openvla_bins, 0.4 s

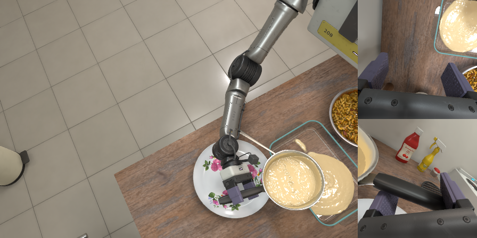R 214 253 967, 32 88 -34, -73 0 -69, 74. L 689 219 795, -14 60 79, -44 -75 49, 94. Camera 1178, -11 -36 -93

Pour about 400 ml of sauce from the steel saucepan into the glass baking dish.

65 116 138 130 131 144 195 128 128 128 128 128 128 255
